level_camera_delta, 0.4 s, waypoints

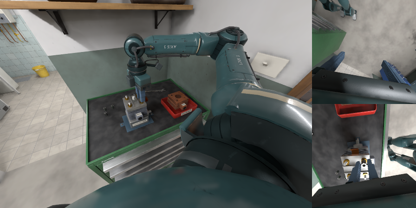R -68 292 370, 0 100 0, 57 0 -82, 20. L -520 189 -157, 0 100 0, -70 0 -72, 110. Base. Head -46 42. Camera 463, 0 67 74, 100 0 0

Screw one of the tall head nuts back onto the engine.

R500499500500390500500 L500500500 B500500500 E500500
